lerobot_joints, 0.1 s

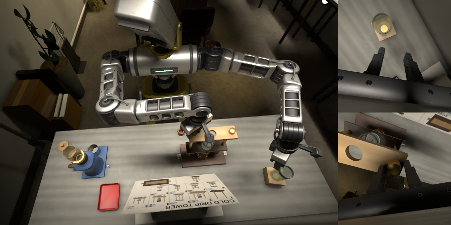R joints 101 -5 -82 82 -80 98 -124, 366 108 1075, 0 1 -100, 54 -84 0, 37. L joints 94 71 -90 95 -107 86 -112, 485 453 1005, 24 24 -94, 70 -71 0, 40. Torso joints 424. Base. Camera 642 6 1705, -52 1 -86, 5 100 -2
{"right_j1.pos": 100.8, "right_j2.pos": -4.9, "right_j3.pos": -81.5, "right_j4.pos": 82.2, "right_j5.pos": -80.4, "right_j6.pos": 98.4, "right_j7.pos": -123.9, "right_grip.pos": 34, "left_j1.pos": 93.7, "left_j2.pos": 71.5, "left_j3.pos": -90.3, "left_j4.pos": 94.7, "left_j5.pos": -107.2, "left_j6.pos": 85.8, "left_j7.pos": -111.8, "left_grip.pos": 36, "t1.pos": 424.0, "forward.pos": 0.0, "left.pos": 0.0, "turn_left.pos": 0.0}

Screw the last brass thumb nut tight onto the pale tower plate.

{"right_j1.pos": 100.1, "right_j2.pos": -5.0, "right_j3.pos": -81.0, "right_j4.pos": 82.2, "right_j5.pos": -81.1, "right_j6.pos": 98.9, "right_j7.pos": -137.7, "right_grip.pos": 34, "left_j1.pos": 93.7, "left_j2.pos": 71.5, "left_j3.pos": -90.3, "left_j4.pos": 94.7, "left_j5.pos": -107.2, "left_j6.pos": 85.8, "left_j7.pos": -111.8, "left_grip.pos": 36, "t1.pos": 424.0, "forward.pos": -0.1, "left.pos": 0.0, "turn_left.pos": 0.0}
